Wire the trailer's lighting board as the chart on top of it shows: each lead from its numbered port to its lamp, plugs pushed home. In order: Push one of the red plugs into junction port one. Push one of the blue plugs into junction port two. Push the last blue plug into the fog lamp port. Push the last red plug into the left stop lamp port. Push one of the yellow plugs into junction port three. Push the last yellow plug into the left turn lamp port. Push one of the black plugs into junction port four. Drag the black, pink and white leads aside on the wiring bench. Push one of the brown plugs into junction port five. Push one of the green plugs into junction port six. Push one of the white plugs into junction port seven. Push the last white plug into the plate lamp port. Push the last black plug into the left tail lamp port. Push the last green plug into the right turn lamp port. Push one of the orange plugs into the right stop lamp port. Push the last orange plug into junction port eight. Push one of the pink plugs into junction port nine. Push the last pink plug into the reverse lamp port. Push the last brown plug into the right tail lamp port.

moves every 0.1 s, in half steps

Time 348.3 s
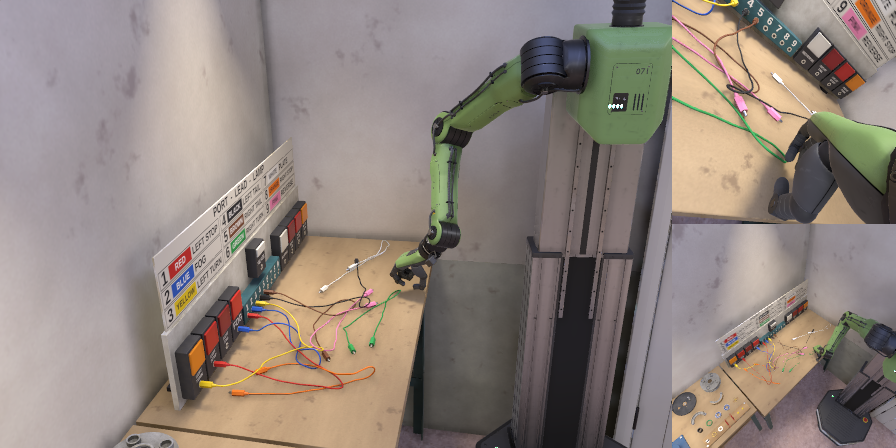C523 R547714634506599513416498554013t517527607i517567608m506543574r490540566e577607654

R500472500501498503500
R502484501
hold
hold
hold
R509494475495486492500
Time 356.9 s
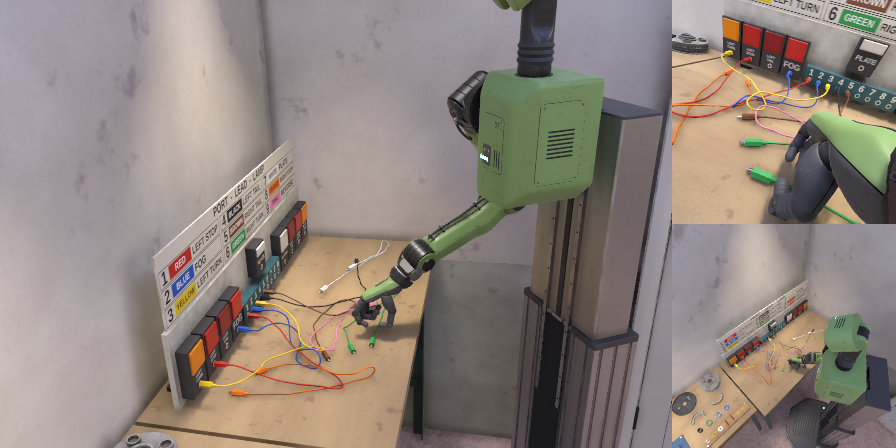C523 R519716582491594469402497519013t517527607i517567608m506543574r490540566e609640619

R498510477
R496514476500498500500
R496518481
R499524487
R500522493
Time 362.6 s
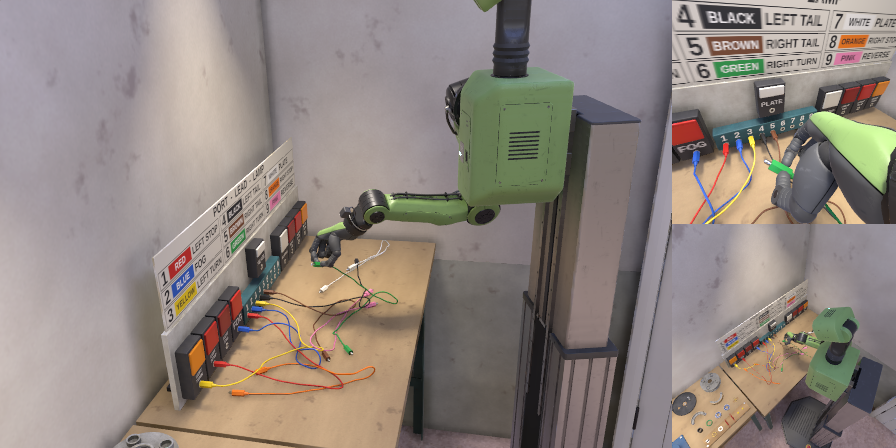C523 R486682608463587467441505580001t518534606i519556609m506545562r490543555e590648620

B515499452
R500500500 B510500466
B505500484
R499498497
hold
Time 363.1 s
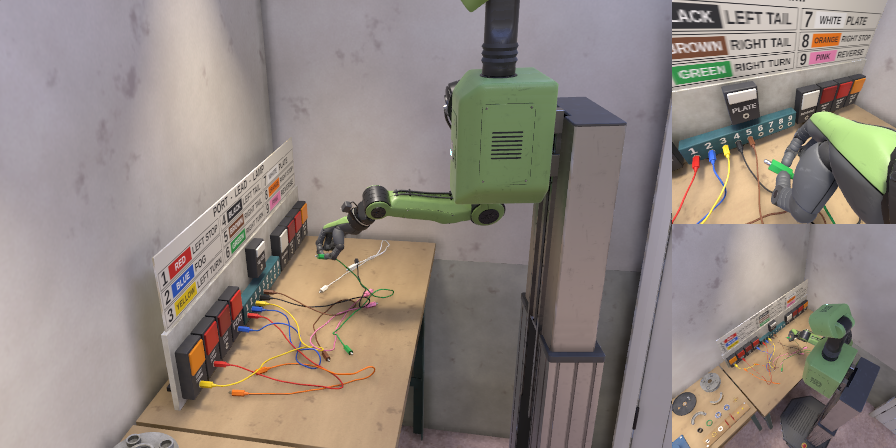C523 R488682617461587470447505585001t518534606i519556609m506545562r490543555e594648620

hold
hold
R486516510492514495500
R474534519483530489500
R460548527479544484500
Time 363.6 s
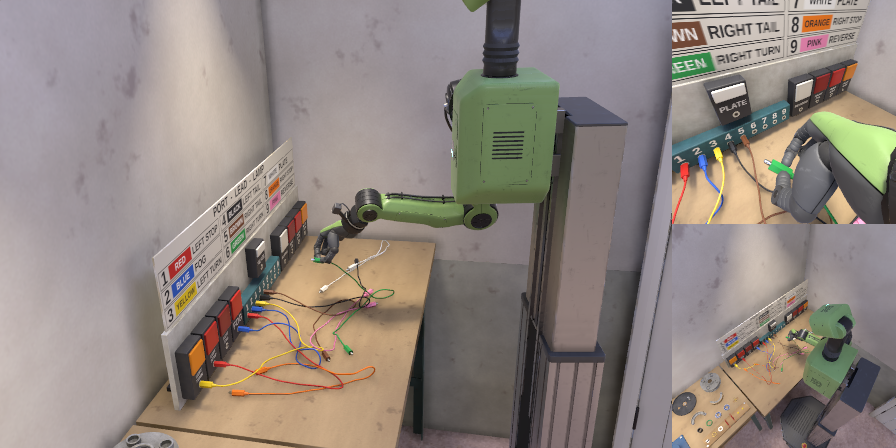C523 R484687620461587469462515591001t518534606i519556609m506545562r490543555e589650618

R451558533475552480500t502511494i501490494m500500501
R444564536474556477500t503513492i502488492
R441566538477556476500t503515491i503486491
R438566534481548478500t503518489i504484489
R439562530484538480500t502519488i504482488
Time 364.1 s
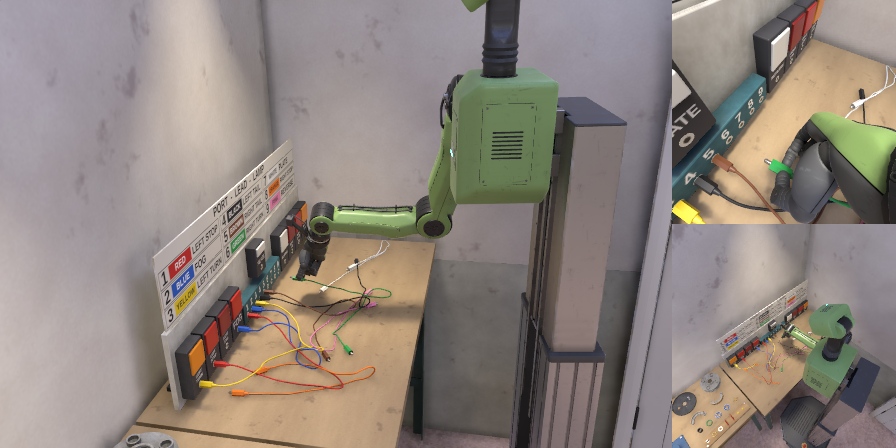C523 R468706628463587468513539591001t519535606i518556609m506545563r490543555e560652611

R445548524490524486500t503521486i505481486
R453532518494512494500
R465520514497504498500
R475510513
R487504509
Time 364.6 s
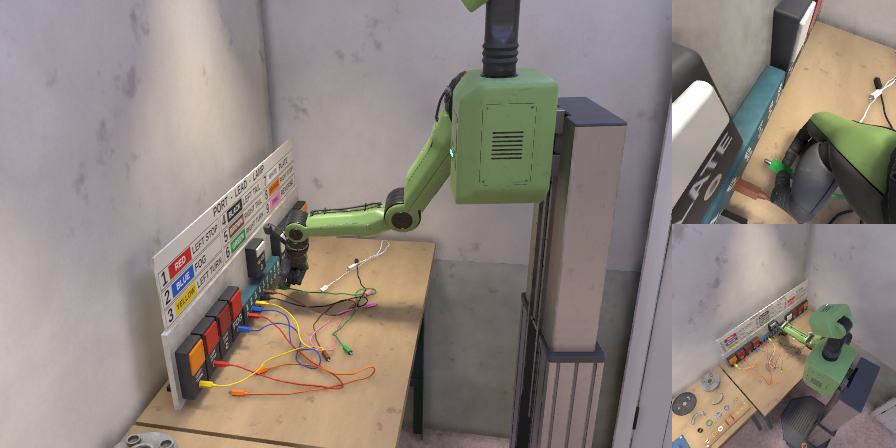C523 R457713632465588467522542588001t519535606i518556609m506545563r490543555e540645609

Rt502517489i504484489m500500499
Rt502513492i503487492m500500498r500501499
Rt501509494i502491494m500500499
Rr499500500
Rm500500501
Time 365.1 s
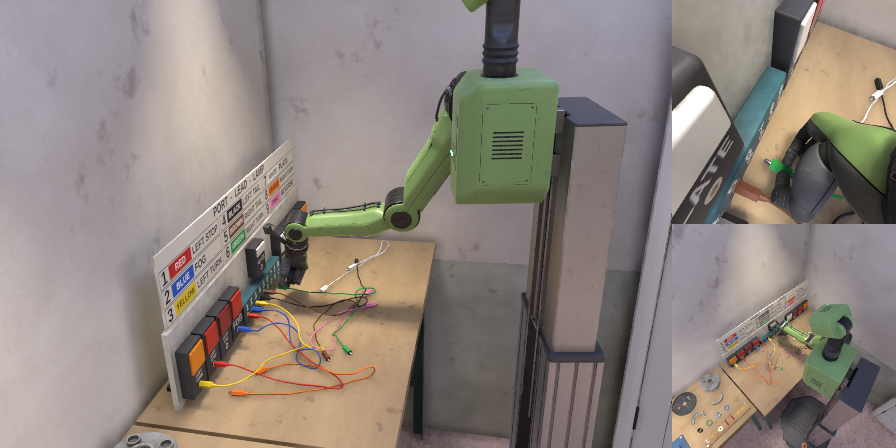C523 R457713632465588467522542588001t519535606i518557608m506545562r490544555e540645609

R494498501501494498500
R485496502503482492500
R479496503501482491500
R485498502500490496500
R489500503
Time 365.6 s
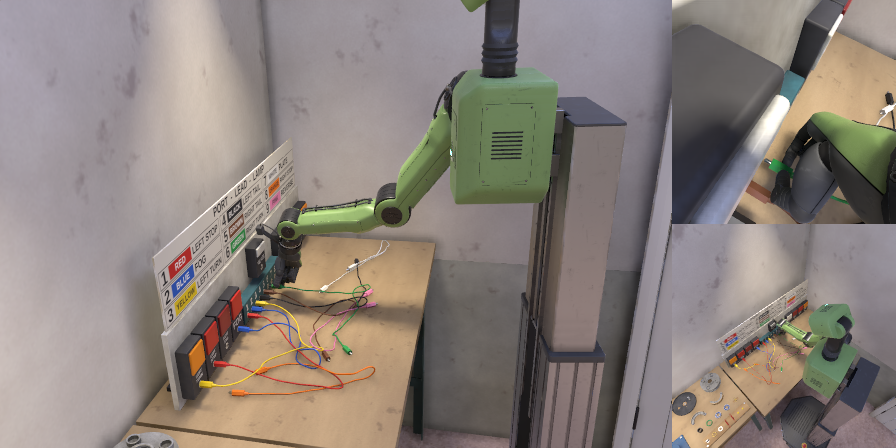C523 R453712633473589464515541590001t519535606i518557608m506545562r489543555e534642609

R491498504
R492498502
R490498501
R490498501t501510495i502489494r501500501
R492498502500500500500t502512493i503487492
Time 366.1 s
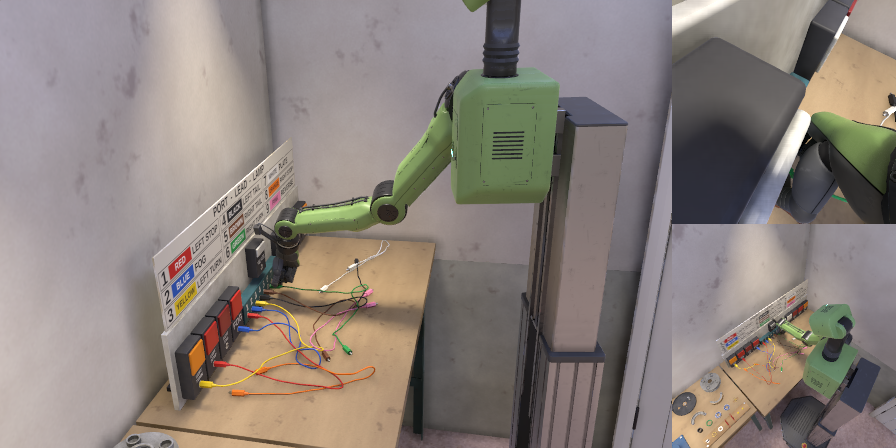C523 R452712633473589464515541590001t518535606i518557608m506545562r490543555e532640609

R493498500t502515492i503485491
Rt503517490i504483489
Rt503519489i504481488
Rt503520487i505480486
hold
R493498500i505480485
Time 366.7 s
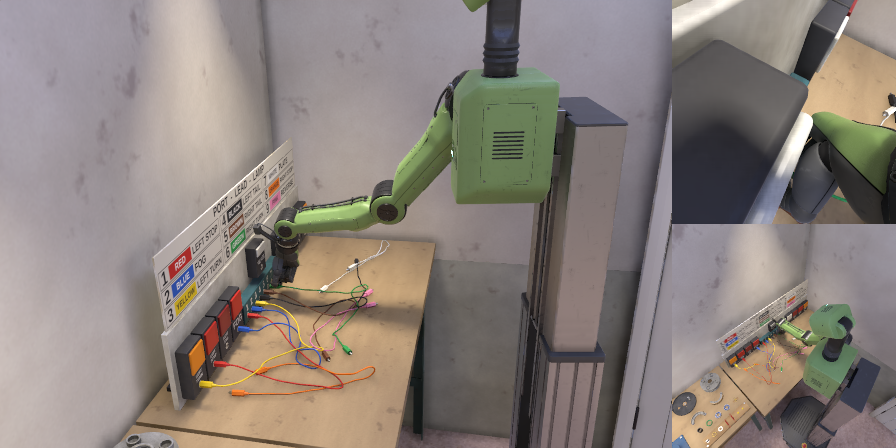C523 R452712633473589464515541590001t518535606i518557609m506545562r490543556e531640609

R488498500
R486498500499500502500
R484498499
R483496501
hold
